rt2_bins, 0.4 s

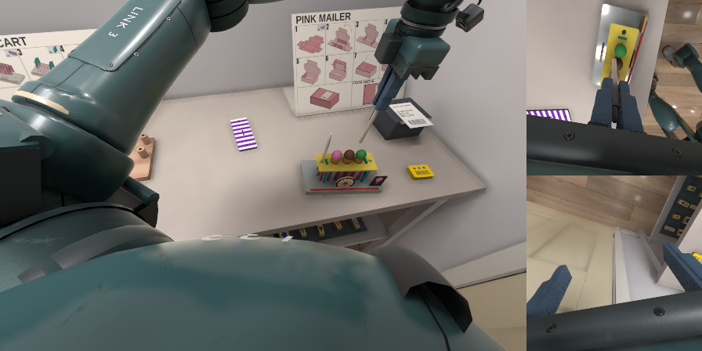R 331 -336 1143, 0 0 -100, 30 95 0, 110. L 527 26 1035, -1 1 -100, -86 -52 0, 7. Base. Head 31 53. Camera 93 38 1277, 52 31 -80, 51 -86 0

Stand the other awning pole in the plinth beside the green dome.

0 128 128 128 128 128 128 0 138 100 92 128 128 128 255 128 128 128 128 128
